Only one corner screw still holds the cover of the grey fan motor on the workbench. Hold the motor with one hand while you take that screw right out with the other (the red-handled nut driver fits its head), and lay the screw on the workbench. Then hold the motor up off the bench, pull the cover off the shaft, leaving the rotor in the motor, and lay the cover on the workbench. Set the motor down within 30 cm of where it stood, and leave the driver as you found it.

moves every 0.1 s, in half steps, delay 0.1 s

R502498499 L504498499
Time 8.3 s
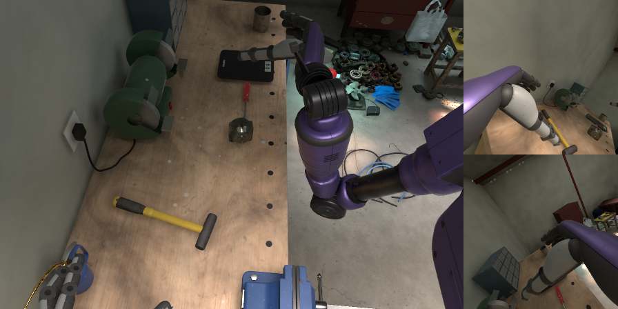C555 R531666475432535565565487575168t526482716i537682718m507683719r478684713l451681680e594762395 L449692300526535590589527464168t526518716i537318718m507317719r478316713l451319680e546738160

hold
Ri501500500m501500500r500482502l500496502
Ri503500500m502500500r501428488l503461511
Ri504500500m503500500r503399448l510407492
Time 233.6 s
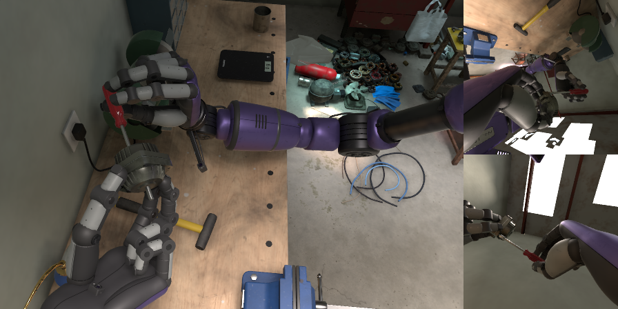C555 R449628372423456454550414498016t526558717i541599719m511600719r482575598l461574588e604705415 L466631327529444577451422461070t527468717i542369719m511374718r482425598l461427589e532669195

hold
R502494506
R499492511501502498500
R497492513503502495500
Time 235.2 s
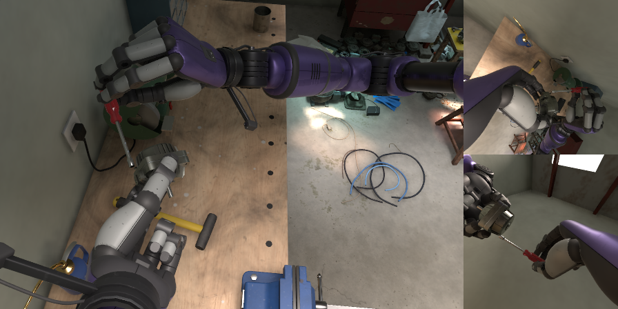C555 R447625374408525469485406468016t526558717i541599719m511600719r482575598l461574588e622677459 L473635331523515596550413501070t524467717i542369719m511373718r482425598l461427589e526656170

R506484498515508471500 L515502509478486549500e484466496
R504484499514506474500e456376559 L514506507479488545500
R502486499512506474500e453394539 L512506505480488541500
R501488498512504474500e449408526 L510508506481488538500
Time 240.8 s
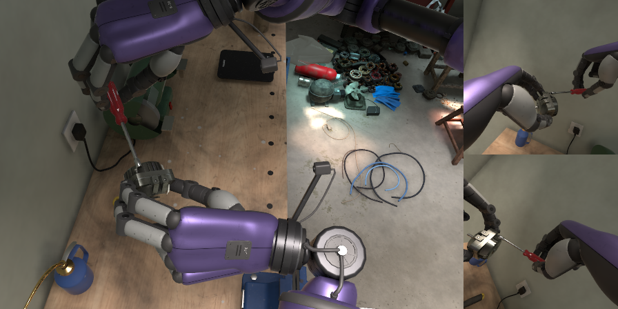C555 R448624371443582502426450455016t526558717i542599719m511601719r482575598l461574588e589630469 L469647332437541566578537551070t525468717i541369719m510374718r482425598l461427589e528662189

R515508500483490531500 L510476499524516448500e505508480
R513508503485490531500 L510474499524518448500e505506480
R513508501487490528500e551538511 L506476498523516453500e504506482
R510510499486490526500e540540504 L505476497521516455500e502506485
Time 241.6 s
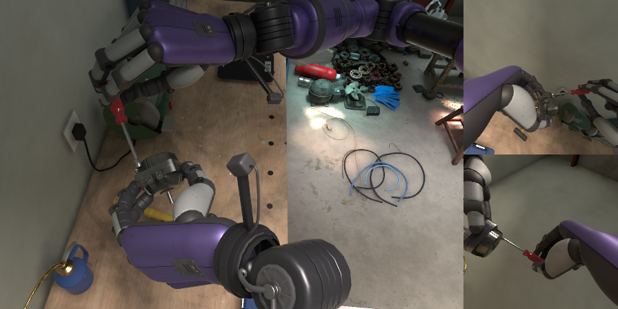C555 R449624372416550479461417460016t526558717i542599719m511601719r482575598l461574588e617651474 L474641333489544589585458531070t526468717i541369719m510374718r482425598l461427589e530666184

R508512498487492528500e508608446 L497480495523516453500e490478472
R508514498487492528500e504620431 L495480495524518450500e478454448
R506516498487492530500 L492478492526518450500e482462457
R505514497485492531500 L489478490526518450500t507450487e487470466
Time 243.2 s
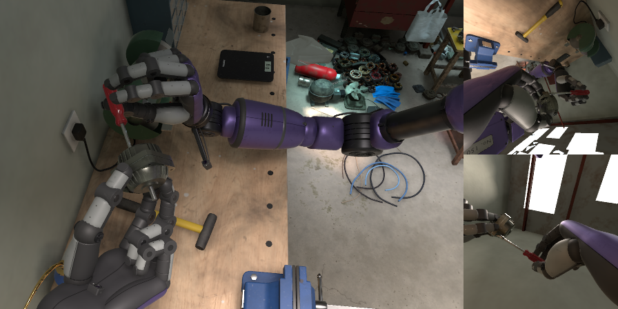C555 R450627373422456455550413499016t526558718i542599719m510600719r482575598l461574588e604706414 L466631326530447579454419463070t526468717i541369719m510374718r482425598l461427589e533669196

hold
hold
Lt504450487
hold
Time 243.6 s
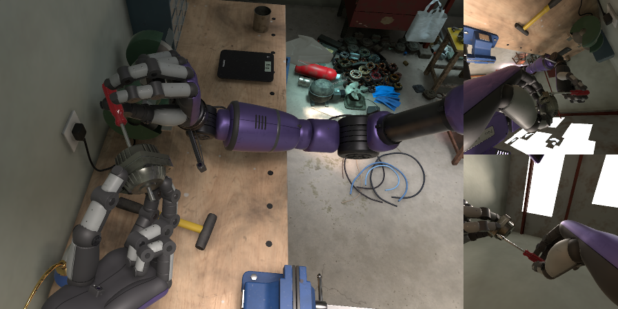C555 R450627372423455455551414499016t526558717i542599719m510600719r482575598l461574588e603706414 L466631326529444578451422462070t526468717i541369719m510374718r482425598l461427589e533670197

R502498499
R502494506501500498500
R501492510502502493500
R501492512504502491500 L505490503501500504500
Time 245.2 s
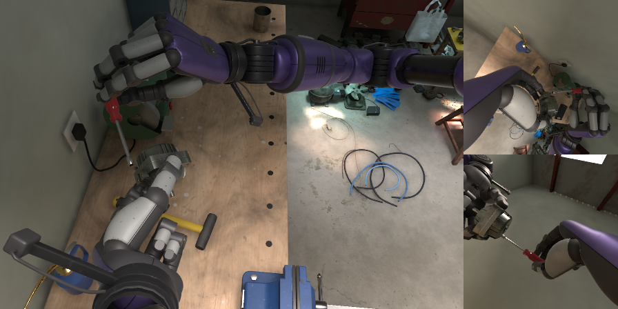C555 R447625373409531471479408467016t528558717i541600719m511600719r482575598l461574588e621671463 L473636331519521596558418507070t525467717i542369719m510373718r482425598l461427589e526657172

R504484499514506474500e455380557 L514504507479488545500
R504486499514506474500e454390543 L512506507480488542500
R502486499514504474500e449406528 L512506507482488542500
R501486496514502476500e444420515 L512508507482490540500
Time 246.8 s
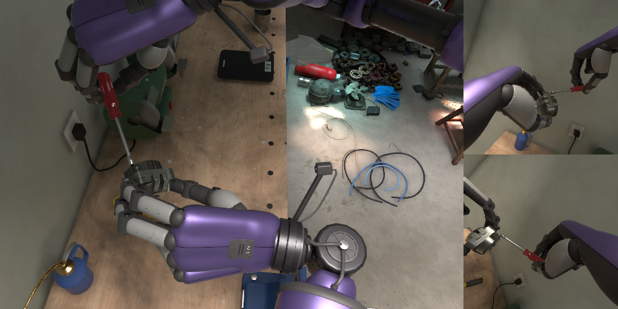C555 R447619371464590525414479453015t528558718i541600719m511600719r482575598l461574588e567615455 L468647332424530558563559551070t524468717i542370719m510374718r482425598l461427589e520645193

R508486492519522476500 L491510498478486549500e534578512
R507490494516520481500 L495508497484488541500e532570504
R505492497511514487500 L497504497491492527500e519538501
L500500500497498513500
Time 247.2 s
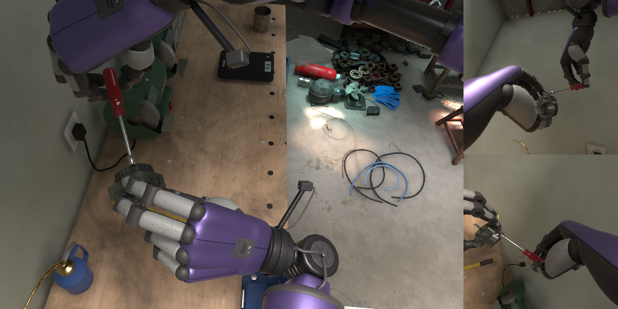C555 R449617371481591538407496464015t528558718i541600719m511600719r482575598l461574588e557607445 L465648331413514547537581546070t524468717i542370719m510374718r482425598l461427589e525656195

hold
Rt505545482i496475490 L504496501501502498500
hold
hold
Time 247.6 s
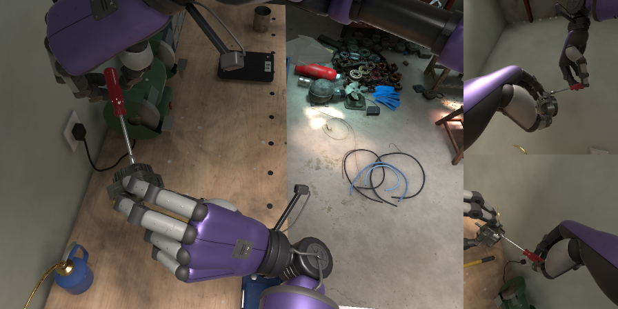C555 R449617371483590540406498465016t528558717i541599719m511600719r482575598l461574588e554605443 L465648331412511547535582545070t524468717i542370719m510374718r482425598l461427589e526658195

hold
R502500499 L502496499
L502496499
hold
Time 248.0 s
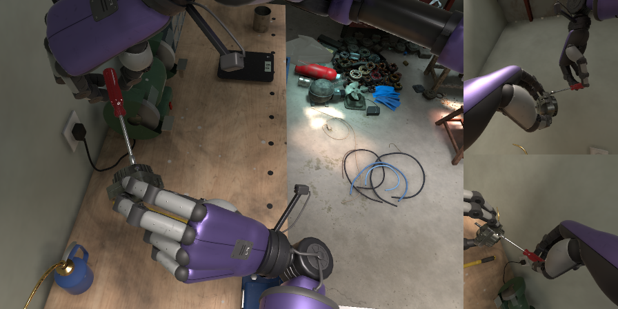C555 R448617371483590539406497465016t528558717i541599719m511600719r482575598l461574588e554605443 L465648331412512547535582545070t524468717i542370719m510374718r482425598l461427589e526658195

hold
R504496499 Lt508450487m501521494
hold
R505496495500498500500
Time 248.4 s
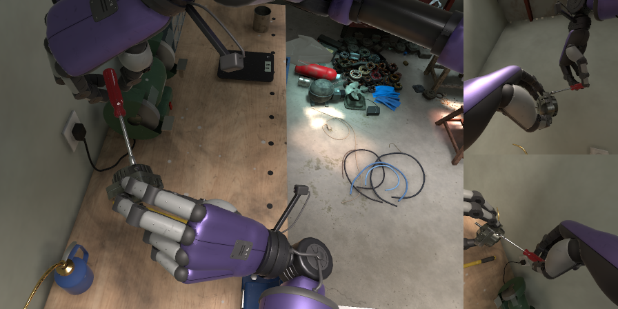C555 R448617371483590539406497465016t528558717i541599719m511600719r482575598l461574588e554605443 L465648331412512547535582545070t525468717i542370719m511374718r482425598l461427589e526658195

R508496490502496499500 L504496501500498500500
R510498489502496501500
R508500492499498504500 L504494501
R505504497
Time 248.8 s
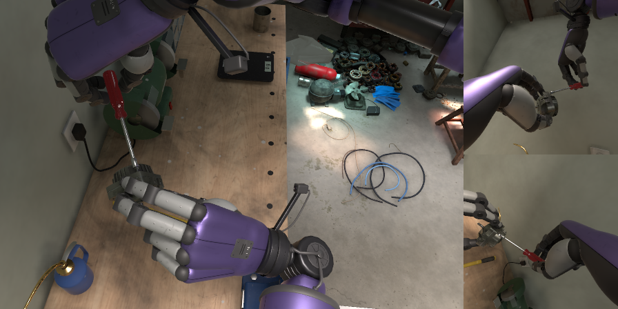C555 R449617369481590540407497463016t528558717i541599719m511600719r482575598l461574588e554605443 L465648331412512546535582546070t525468717i542370719m511374719r482425598l461427589e526658196

R504508499497498503500
R502510499499498502500
R502510499497498503500
R501510502490496503500
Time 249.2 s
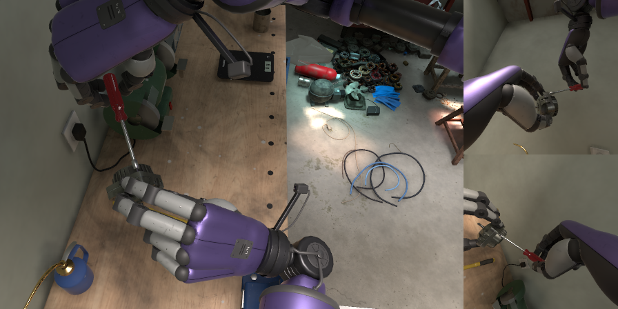C555 R448620369478590538408494462016t527558717i541599719m511600719r482575598l461574588e556608445 L464648331412512546535582546070t525468717i542370719m511374719r482425598l461427589e526658196

R500510506484492502500
R497514511479492499500
R497516511477492500500
R498514509482492503500
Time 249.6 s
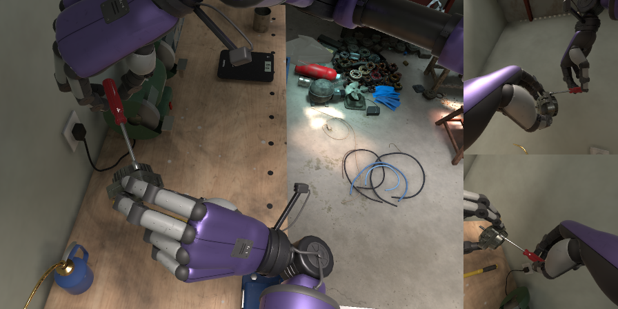C555 R447623370477594526410489458016t527558717i542599719m511600719r482575598l461574588e560612449 L465648331412512546535582545070t525468717i542370719m511374719r482425598l461427589e526658196

R503506505488494509500 L504496499502500499500
R509500502491496515500 L508494500506502490500
R511498501492496517500 L513490501511506479500
R511498503489494521500 L515486500517510462500e506514482
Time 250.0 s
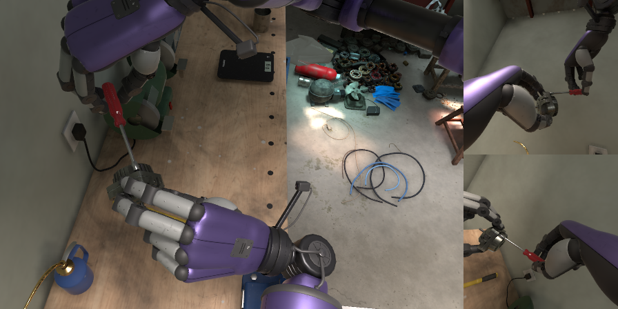C555 R447624370469594517413479455016t527558717i542599719m511600719r482575598l461574588e567619455 L465648332414516548540578547070t525468717i542370719m511374719r482425598l461427589e526658195

R511500503487492528500 L515484500522514451500e506514478
R514502507485492531500t504545482 L515482500525516448500e506514476
R514504507483490531500 L516480500526516450500e506514476
R512504505483490531500 L514480498524514450500e506514478
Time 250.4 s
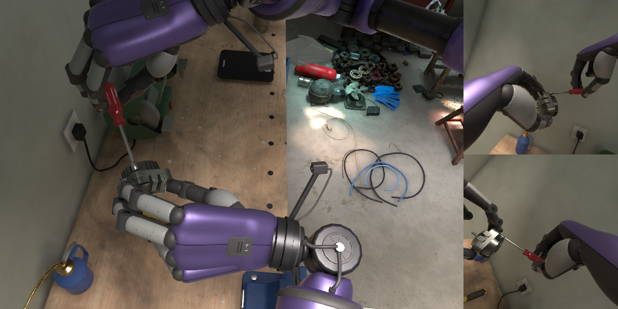C555 R448624370447585505424455453016t527558717i542599719m511600719r482575598l461574588e585630466 L469647333433539563574544552070t525468717i542370719m511374719r482425598l461427589e528662191

R510506506485490531500 L509480496522514451500e507512480
R510506508485492531500 L507478496522514451500e505510480
R510506508485492531500e557548514 L509478494524516450500e505510480
R510506506485490531500e553538511 L507478494524516450500e506510482
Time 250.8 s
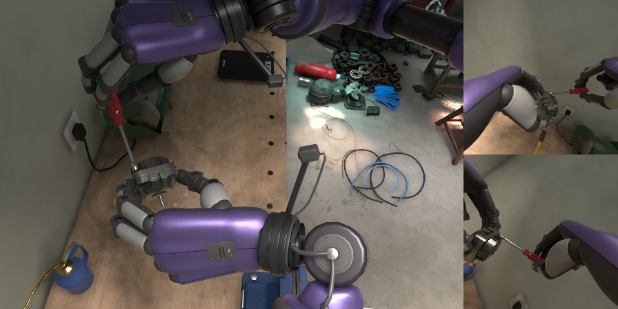C555 R448624371429570492440434455016t527558717i541599719m511600719r482575598l461574588e603639473 L472644333460549577589501546070t525468717i542370719m511374719r482425598l461427589e529665188

R508508506485490531500e545536507 L502478493524514450500t508450487e507510486
R508510506485492529500e534546495 L500480492523514453500e508510490
R508510506486492526500e523562484 L498484492522514457500e506510492
R505510503488492524500e511580470 L498484492520512459500e505508495
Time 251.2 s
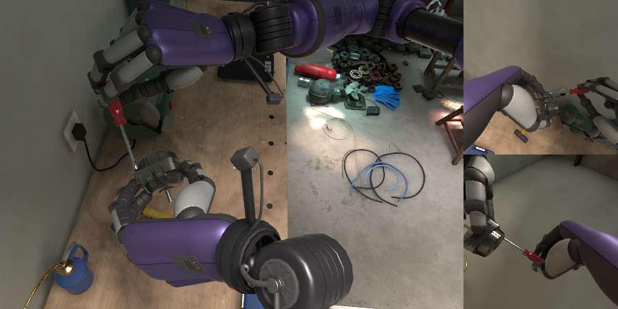C555 R449624371416550480461418458016t527558717i541599719m511600719r482575598l461574588e616647475 L474640333488545588586460532070t526468717i542369719m511374719r482425598l461427589e530666186

R504510501488494524500e503594458 L496486493520512459500e498494486
R504510501488494526500 L494486493520512458500e484468463
R503512503487494528500 L492488492521514453500e474446441
R503514503485494529500 L489486489524516450500e477450444
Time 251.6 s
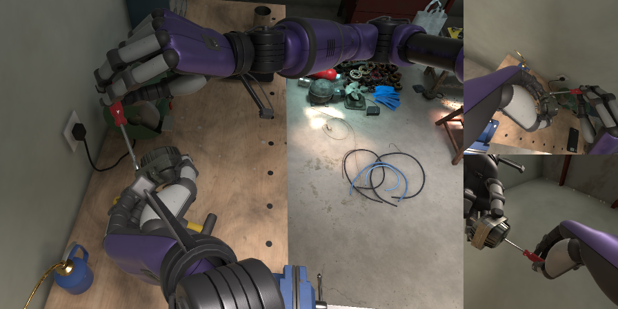C555 R449624371409531471481409464016t527558717i541599719m511600719r482575598l461574588e622669465 L474637333511531594568429516070t526468717i542369719m511374719r482425598l461427589e528661179

R501514502485494529500 L486486485524516448500e491478473
R501512502485492529500 L486488487524516448500e495486489
R499512502483492531500 L487492491524516448500e497492503
R499514502483494531500 L483496492524514450500e500508525
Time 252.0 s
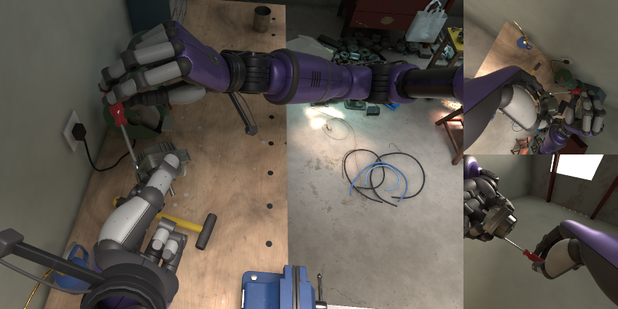C555 R450625372407510463501404471016t527558717i541599719m511600719r482575598l461574588e624687451 L473634331529509595539408497070t527468717i542369719m511374719r482425598l461427589e526658175

R496514501485494529500 L483500492524514450500e505520544
R496510501485492529500 L485502491525514448500
R496508501485492529500 L488502495525516448500
R496510499485492529500 L489504497526514450500
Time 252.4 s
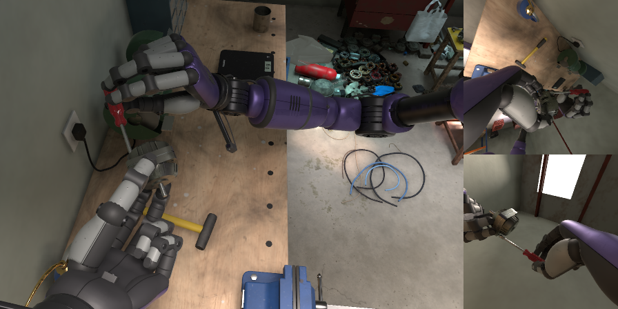C555 R450626372411483458526405483016t527558717i541599719m511600719r482575598l461574588e619702431 L470631328538479590498403478070t527467718i542369719m511374719r482425598l461427589e528661180

R494510500485492529500 L489506499526514450500
R493508498486492526500 L491508498523514453500
R495504497489492521500 L496506501520512459500
R497500497493494514500 L501504502513508472500t504451487i496529494m499522493
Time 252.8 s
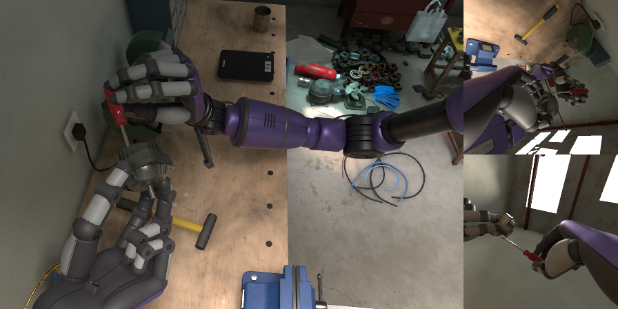C555 R449627372421458456549413496016t527558717i541599719m511600719r482575598l461574588e606707413 L466631326533448579456418464070t528467718i542369719m511374719r482425598l461427589e531667195

R499498496498498507500 L505500503507502488500
hold
R501496498
hold
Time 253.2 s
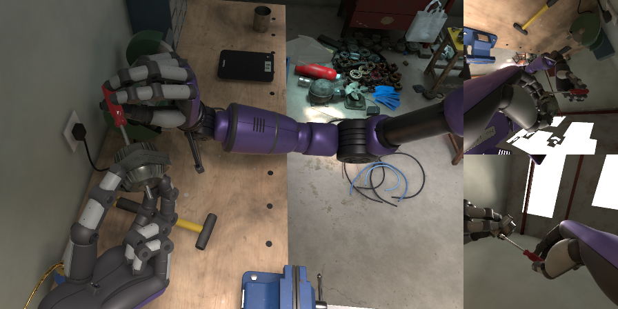C555 R449627372423454455552415498016t527558717i541599719m511600719r482575598l461574588e602707411 L465631326530443576451422462070t528468718i541369720m511374719r482425598l461427589e532668197

Lt503450487
hold
R502498501 L507496502
hold
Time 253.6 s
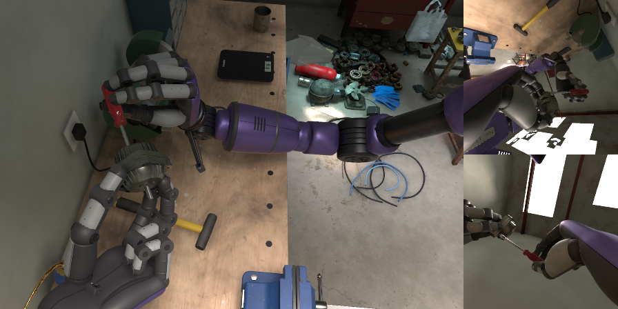C555 R449627372423455455551414498016t527558717i541599719m511600719r482575598l461574588e603707412 L465631327530444577451422462070t527467718i541369720m511374719r482425598l461427589e532668196

hold
hold
R502498499
hold
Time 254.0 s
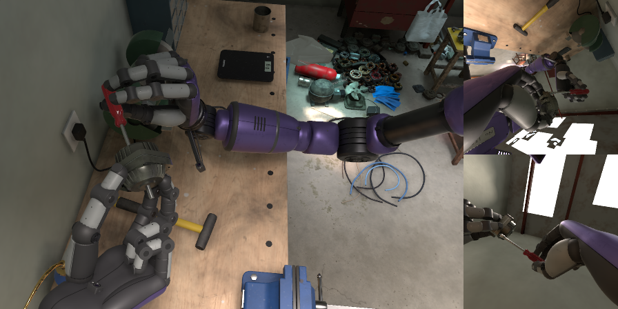C555 R449627372423455455551414498016t527558717i541599719m511600719r482575598l461574588e603707412 L466631327530444577451421462070t527467718i541369720m511374719r482425598l461427589e532668197

R501496504499502498500
R500492508501502498500
R499492513503504495500
R499492513504504493500 L504494501500500500500t503451487i497529494
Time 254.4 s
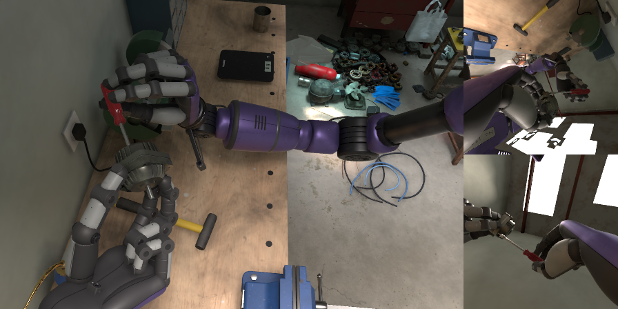C555 R448627374421457455549413497016t527558717i541599719m511600719r482575598l461574588e604706413 L466631327530444577451421462070t527467718i541369720m511373719r482425598l461427589e532668197

R501492510507506486500 L509492502493496514500
R503490505511508479500e519492532 L513490503486490533500
R508488500513510472500 L517486502478486549500
R512484499515512469500 L519486501474482557500
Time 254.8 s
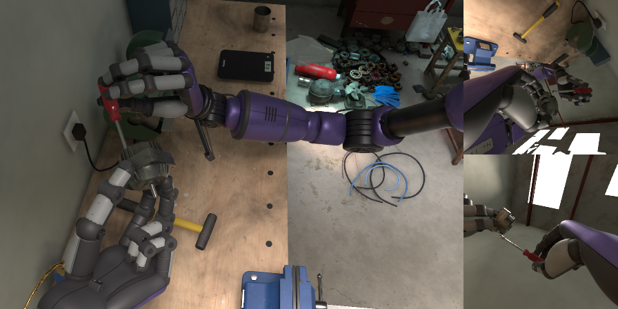C555 R447627375414474456534407488016t527558717i541599719m511600719r482575598l461574588e612705422 L468631328536458583471410467070t526467717i542369720m511373719r482425598l461427589e531666190

R512484499516512467500 L519488503474482557500
R510484497516510467500 L519492503474482557500
R508484498514510467500 L518494506474484557500
R507484496515510469500 L518494506474484557500
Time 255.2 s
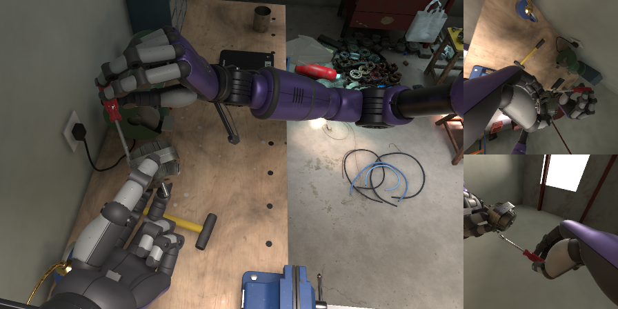C555 R446626374407503462507403476016t527558717i541599719m511600719r482575598l461574588e621695441 L471633330535491593516403484070t525467717i542369720m511373719r482425598l461427589e528661178

R507484496515510471500 L518498506475484552500
R505484497515508471500 L516498506478484549500
R506484498513508472500 L516500506479486547500
R504484499514506474500 L514502507479488545500e485468491
